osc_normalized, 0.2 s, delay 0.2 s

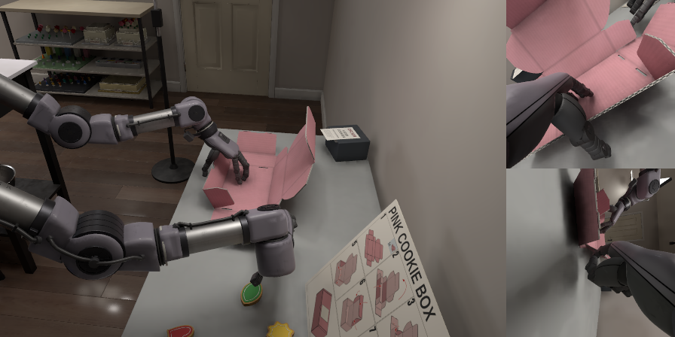R 707 -253 824, 70 17 -69, -4 98 20, 0, tips 32 78 95, 26 110 121, 5 40 64, -11 38 59, -27 36 54. L 666 65 820, -10 -5 -99, -83 56 5, 96, tips 16 12 121, 25 -96 127, 5 -106 124, -16 -106 122, -40 -102 103. Base. Camera 304 -843 1506, 37 74 -56, 90 -44 2

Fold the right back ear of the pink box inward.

[-0.039, 0.088, 0.093, -0.164, -0.016, 0.000, 1.00, 0.000, 0.000, 0.000, 0.000, 0.000, 0.000, 0.000, 0.000, 0.000, 0.000, 0.000, 0.000, 0.000, 0.000, 0.000, 0.000, 0.000, 0.000, 0.000, 0.000, 0.000, -1.00, 0.000, 0.000, 0.000, 0.000, 0.000, 0.000, 0.000, 0.000, 0.000, 0.000, 0.000, 0.000, 0.000, 0.000, 0.000, 0.000, 0.000, 0.000]
